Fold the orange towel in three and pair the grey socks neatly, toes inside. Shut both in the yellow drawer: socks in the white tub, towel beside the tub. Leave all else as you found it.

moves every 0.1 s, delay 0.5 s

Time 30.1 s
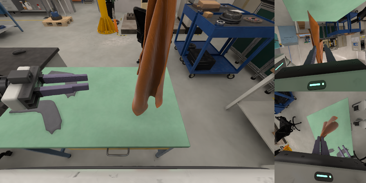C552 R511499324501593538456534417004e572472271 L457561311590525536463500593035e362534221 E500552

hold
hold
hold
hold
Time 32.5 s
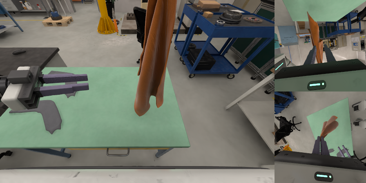C552 R511499324501593538456534417004e572472271 L457561311590525536463500593035e362534221 E500552

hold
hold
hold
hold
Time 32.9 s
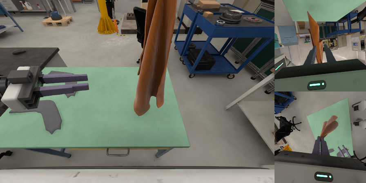C552 R511499324501593538456534417004e572472271 L457561311590525536463500593035e362534221 E500552

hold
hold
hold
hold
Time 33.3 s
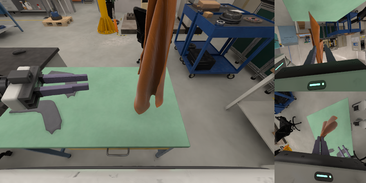C552 R511499324501593538456534417004e572472271 L457561311590525536463500593035e362534221 E500552

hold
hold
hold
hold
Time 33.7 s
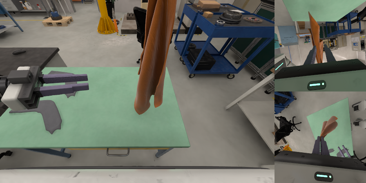C552 R511499324501593538456534417004e572472271 L457561311590525536463500593035e362534221 E500552

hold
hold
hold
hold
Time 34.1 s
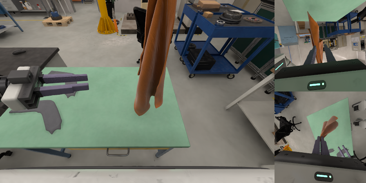C552 R511499324501593538456534417004e572472271 L457561311590525536463500593035e362534221 E500552

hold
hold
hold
R500500500500504502500 L508498505500502500500
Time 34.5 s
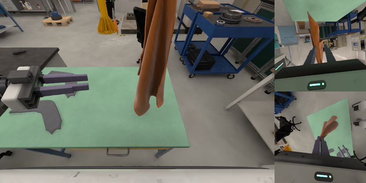C552 R511499324501593538456534417004e572472271 L457561311590525536463500593035e362534221 E500552

R500500500500509504500 L516497511500504501500
R501500501500513505500 L519497514500505501500
R501500500500516506500 L519496514500505501500
R500499499500519508500 L518496513500505501500
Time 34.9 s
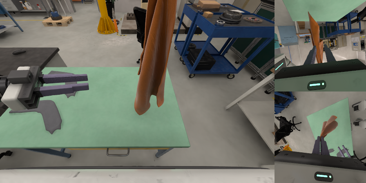C552 R511499324501593538456534417004e572472271 L457561311590525536463500593035e362534221 E500552

R500499500500522509500 L518496513500505501500
R500500500500523509500 L518496513500505501500
R500500500500524510500 L518497513500505501500
R500500500500524510500 L518497513500504501500
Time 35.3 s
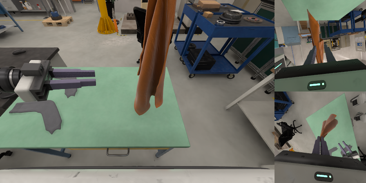C552 R512500324501593538442531425004e572471271 L464560315592526530469500595035e362534230 E500552

R500500500500523509500 L518497513500504501500
R500500500500520508500 L518497513500505501500
R500499500500518507500 L518496513500505501500e513506527
R500500500500514506500 L518496513500504501500e514509527
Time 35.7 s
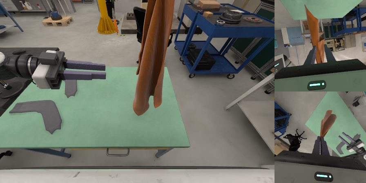C552 R512500324501593538417521449004e572470270 L472558321594527522477500597035e364535244 E500552

R500500500500510504500e500497495 L517497512500504500500e513507524
R500500500500506502500 L510498507500502500500e508505513
L503500502e502502503
L500500500500500500500
